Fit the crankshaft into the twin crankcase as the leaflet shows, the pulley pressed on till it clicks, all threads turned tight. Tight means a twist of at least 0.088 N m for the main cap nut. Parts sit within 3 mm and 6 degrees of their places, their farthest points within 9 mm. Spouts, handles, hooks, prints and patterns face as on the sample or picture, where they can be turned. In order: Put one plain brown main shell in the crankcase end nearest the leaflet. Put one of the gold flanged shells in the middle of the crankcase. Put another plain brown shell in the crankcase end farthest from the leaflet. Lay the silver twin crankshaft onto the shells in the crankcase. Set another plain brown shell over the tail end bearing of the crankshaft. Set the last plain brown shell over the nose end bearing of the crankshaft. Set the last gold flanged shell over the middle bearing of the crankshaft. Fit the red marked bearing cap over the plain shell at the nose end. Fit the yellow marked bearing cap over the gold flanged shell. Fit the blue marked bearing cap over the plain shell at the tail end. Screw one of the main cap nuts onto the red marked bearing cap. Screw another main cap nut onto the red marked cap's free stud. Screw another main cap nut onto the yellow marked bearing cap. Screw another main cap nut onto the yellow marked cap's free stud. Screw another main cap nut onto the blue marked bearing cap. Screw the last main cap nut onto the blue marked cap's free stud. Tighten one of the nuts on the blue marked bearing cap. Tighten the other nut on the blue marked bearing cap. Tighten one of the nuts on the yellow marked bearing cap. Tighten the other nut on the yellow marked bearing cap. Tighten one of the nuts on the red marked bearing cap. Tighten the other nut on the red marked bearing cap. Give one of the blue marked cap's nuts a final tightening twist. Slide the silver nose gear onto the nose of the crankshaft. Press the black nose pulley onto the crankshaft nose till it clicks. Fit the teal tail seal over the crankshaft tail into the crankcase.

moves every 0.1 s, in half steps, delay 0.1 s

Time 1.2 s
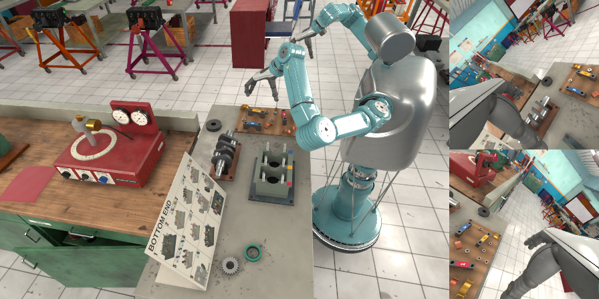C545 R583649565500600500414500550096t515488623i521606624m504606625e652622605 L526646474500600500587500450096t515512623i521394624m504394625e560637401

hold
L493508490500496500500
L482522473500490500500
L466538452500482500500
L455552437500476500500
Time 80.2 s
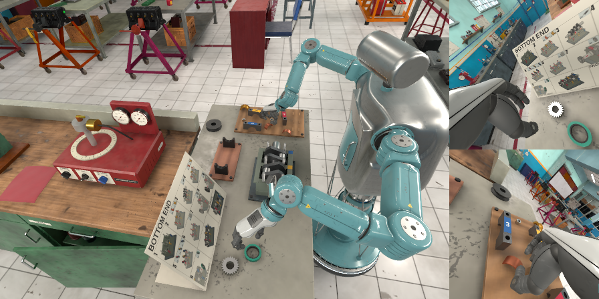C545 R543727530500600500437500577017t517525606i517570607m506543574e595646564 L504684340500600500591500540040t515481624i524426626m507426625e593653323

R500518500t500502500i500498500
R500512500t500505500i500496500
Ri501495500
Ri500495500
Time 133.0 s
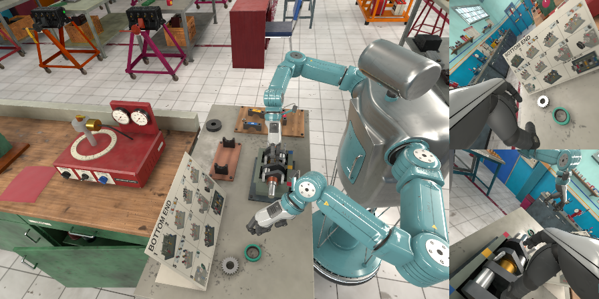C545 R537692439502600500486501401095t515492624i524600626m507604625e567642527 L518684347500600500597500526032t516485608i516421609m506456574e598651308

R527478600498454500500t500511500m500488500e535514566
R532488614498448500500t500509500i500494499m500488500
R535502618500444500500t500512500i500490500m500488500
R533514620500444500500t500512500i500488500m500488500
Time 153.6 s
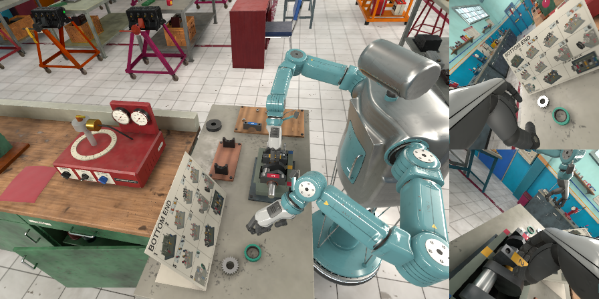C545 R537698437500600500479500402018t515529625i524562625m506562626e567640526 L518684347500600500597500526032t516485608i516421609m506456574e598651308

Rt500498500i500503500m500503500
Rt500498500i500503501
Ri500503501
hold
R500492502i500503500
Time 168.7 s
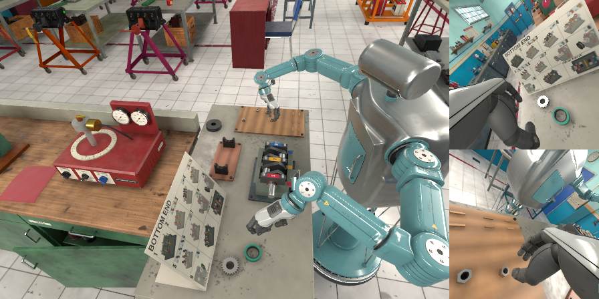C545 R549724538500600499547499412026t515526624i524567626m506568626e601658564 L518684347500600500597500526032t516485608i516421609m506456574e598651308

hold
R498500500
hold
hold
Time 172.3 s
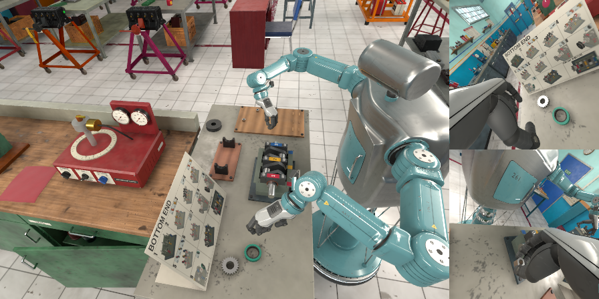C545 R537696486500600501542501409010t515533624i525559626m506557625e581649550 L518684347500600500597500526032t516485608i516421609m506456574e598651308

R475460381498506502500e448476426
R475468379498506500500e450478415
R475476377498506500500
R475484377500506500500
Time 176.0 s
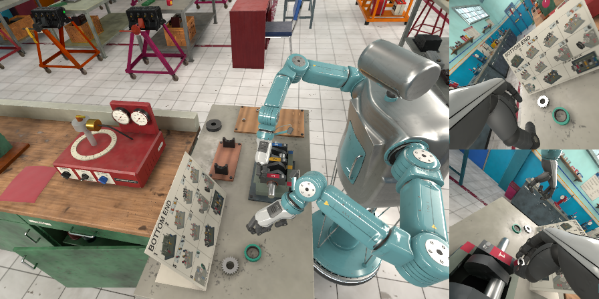C545 R523697417500600500462500407011t515532624i524559626m506557625e563635502 L518684347500600500597500526032t516485608i516421609m506456574e598651308

R497500490t500499500i500503500m500503500
R499500488t500499500i500503500m500503500
R507500481t501497499i500507500m500507500
R512500473t501497499i500507500m500509500
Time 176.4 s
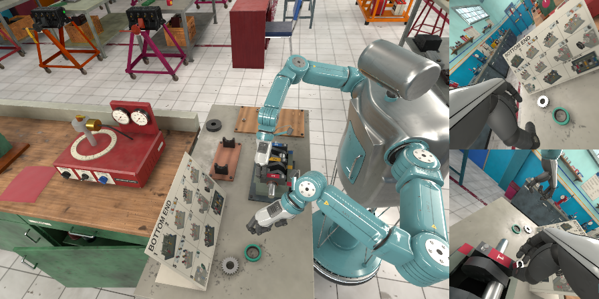C545 R522697415500600500462500407019t514526625i524561626m506559625e562635501 L518684347500600500597500526032t516485608i516421609m506456574e598651308

R508500467t502499499
R496500466500500500500
R492500478t500504499
Rt499504499
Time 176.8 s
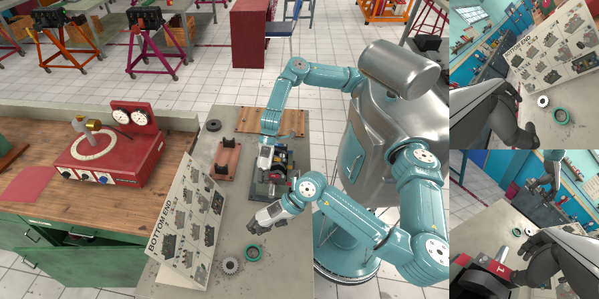C545 R524697409500600500462500407033t517520625i524568626m506568625e562636496 L518684347500600500597500526032t516485608i516421609m506456574e598651308

Rt498504500
hold
R496500500t497502500
R484500499
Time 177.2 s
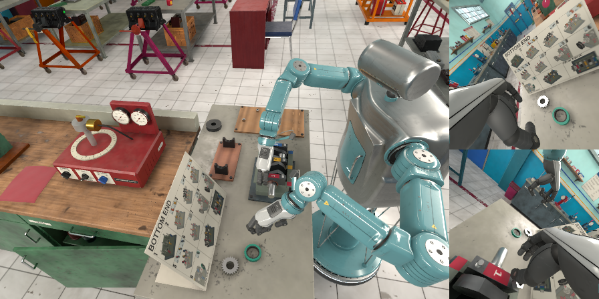C545 R523697408500600500462500407029t517524624i524568626m506568625e562636495 L518684347500600500597500526032t516485608i516421609m506456574e598651308

R474500500
R469502510t495499500
R476504522
R492504531t496495501
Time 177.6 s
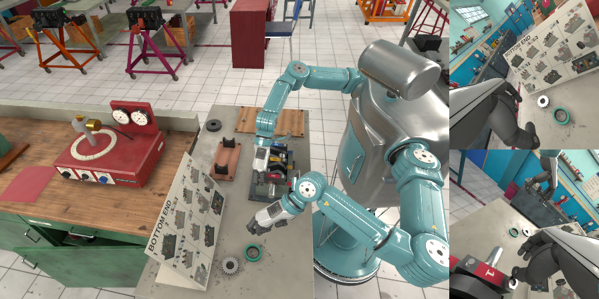C545 R519697408500600500462500407025t516529623i524568626m506568625e562639493 L518684347500600500597500526032t516485608i516421609m506456574e598651308

R508502531t498494501e502488530
R522500522t500494501
R531500508t501495501
R527502492t502497501
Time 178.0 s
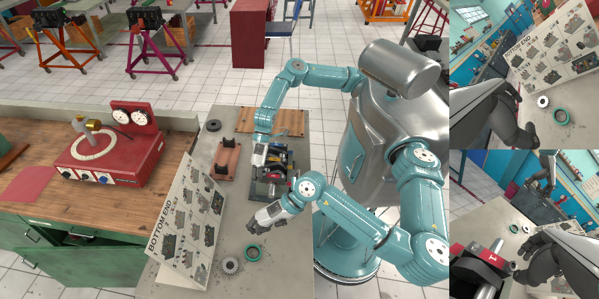C545 R520697414500600500462500407030t512524624i524568626m506568625e562637499 L518684347500600500597500526032t516485608i516421609m506456574e598650308

R519500479t503500500
R508500469t503502500
R494500468t503504499
R478500480t502506499
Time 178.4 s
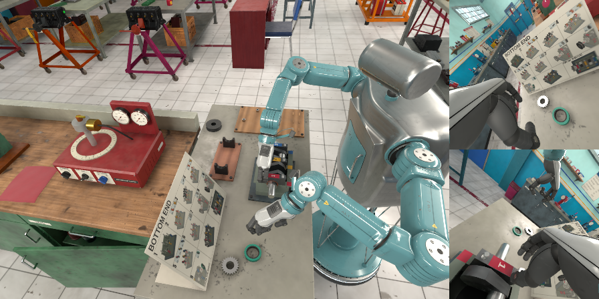C545 R524698411500600500462500407035t515518625i524568626m506568625e562636497 L518684347500600500597500526032t516485608i516421609m506456574e598650308

R469500492t499507499
R467500508t497505499
R472502524t494502500
R488504535t494498500e498498522
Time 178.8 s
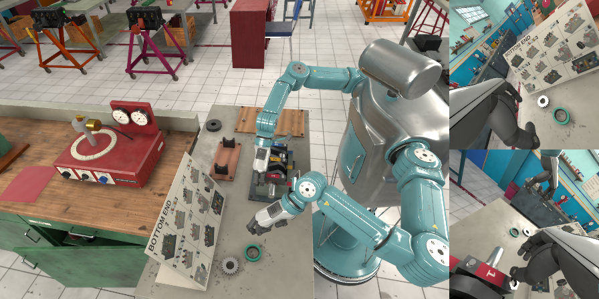C545 R520697408500600500462500407026t519528624i524568626m506568625e562639493 L518684347500600500597500526032t516485608i516421609m506456574e598650308

R507504536t495495501
R522502524t498493501
R529500510t500493501
R529500492t502495501
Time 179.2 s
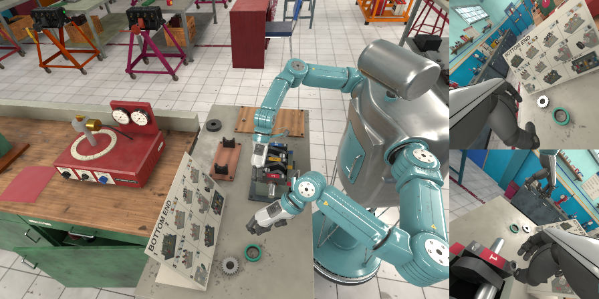C545 R520698414500600500462500407027t512527624i524568626m506568625e562638499 L518684347500600500597500526032t516485608i516421609m506456574e598651308

R522500478t503497501
R508500469t504500500
R492500469t504503500
R478502480
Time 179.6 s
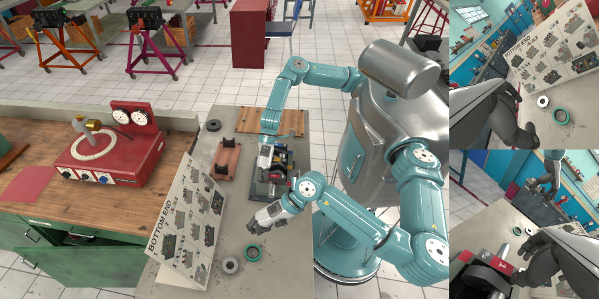C545 R524698411500600500462500407035t514518625i524568626m506568625e562636497 L518684347500600500597500526032t516485608i516421609m506456574e598651308

R469502492t499506499
R467500510t497505499
R472502526t494502499
R486504535t493498500e500498524
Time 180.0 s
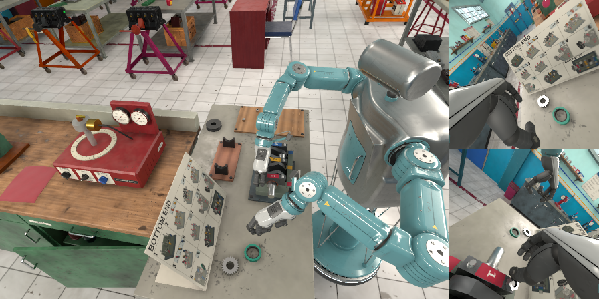C545 R520698408500600500462500407026t520527624i524568626m506568625e562639493 L518684347500600500597500526032t516485608i516421609m506456574e598651308

R505504536t495494501e502486530
R522502524t498492502
R531502510t500493502
R529500492t502495501
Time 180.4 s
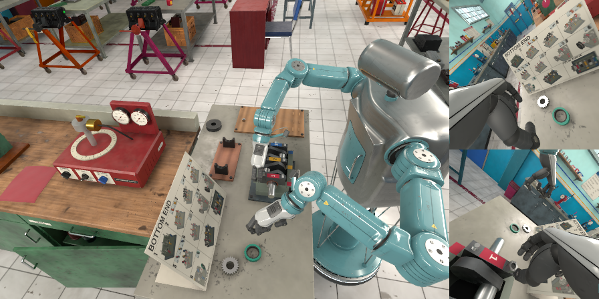C545 R520698414500600500462500407028t512526624i524568626m506568625e562637499 L518684347500600500597500526032t516485608i516421609m506456574e598651308

R522500478t503498500
R508500471t504501500
R492500471
R476500480t502505500
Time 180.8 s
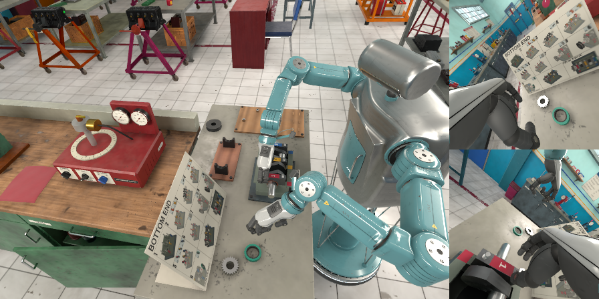C545 R524698411500600500462500407035t514518625i524568626m506568625e562636497 L518684347500600500597500526032t516485608i516421609m506456574e598651308

R469502492t499506499
R467502510t496506499
R472502524t494503499
R486504535t493498500
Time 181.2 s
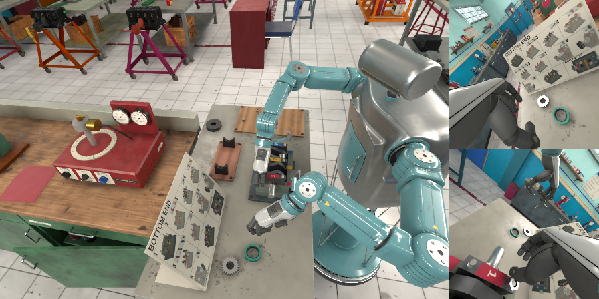C545 R520698408500600500462500407026t520527624i524568626m506568625e562639493 L518684347500600500597500526032t516485608i516421609m506456574e598651308

R505504536t495495501
R522504524t498493501
R531502510t500493501e505478520
R529500492t503494501e504480500
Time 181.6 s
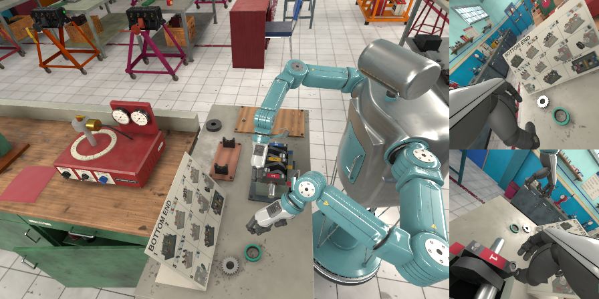C545 R519699414500600500462500407026t511527624i524568626m506568625e562639499 L518684347500600500597500526032t516485608i516421609m506456574e598651308

R524498478t505497501e503488490
R508500471t505500500e500498476
R494500468t505504500
R476500480t502505499
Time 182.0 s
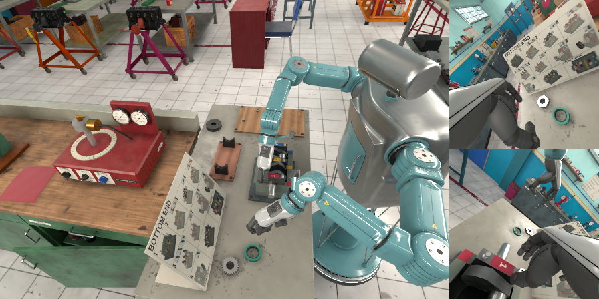C545 R524699411500600500462500407035t514518625i524568626m506568625e562636497 L518684347500600500597500526032t516485608i516421609m506456574e598651308

R469500488t501510499
R464500505t497514499
R463498515t493517498
R469490516t492520498
